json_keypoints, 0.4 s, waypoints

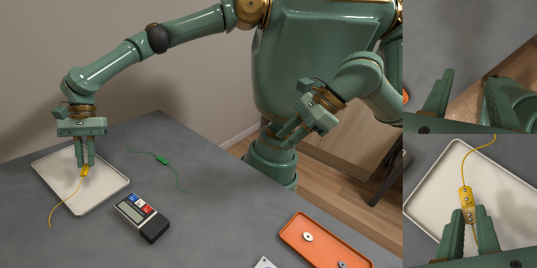R 457 -654 61, 49 13 -86, 26 -96 1, 15. L 399 -135 158, 0 -50 -87, -100 0 0, 38. Camera 861 -330 459, -83 -4 -56, -8 99 6
{"right": {"points": [398.3, -669.8, 164.6, 452.3, -637.7, 60.9, 461.5, -671.3, 61.2]}, "left": {"points": [399.5, -74.8, 262.0, 370.1, -134.8, 158.1, 428.3, -134.7, 158.0]}}

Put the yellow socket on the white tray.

{"right": {"points": [399.5, -676.4, 130.1, 455.9, -651.8, 26.6, 461.1, -671.1, 26.8]}, "left": {"points": [399.8, -74.8, 261.8, 370.3, -134.8, 158.0, 428.6, -134.8, 157.8]}}
